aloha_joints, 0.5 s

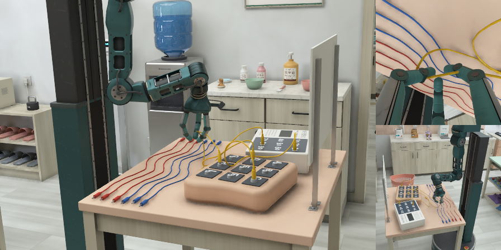R joints -22 -12 119 37 -104 113, 254 124 79, -10 -10 -99, 20 -98 8, 18, tips 0 -15 148, 18 10 152, -14 8 151. Torso joints 795. Base. Camera 912 -1448 552, -39 89 -24, 92 39 -4
[-0.376, -0.206, 2.083, 0.645, -1.811, 1.968, 0.12, 0.000, -0.015, 0.148, 0.018, 0.010, 0.152, -0.014, 0.008, 0.151, 0.795, 0.000, 0.000, 0.000]

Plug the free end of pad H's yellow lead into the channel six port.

[-0.247, -0.142, 2.090, 0.725, -1.927, 2.012, 0.15, 0.000, -0.025, 0.151, 0.015, 0.009, 0.151, -0.014, 0.008, 0.152, 0.794, 0.000, 0.000, 0.002]
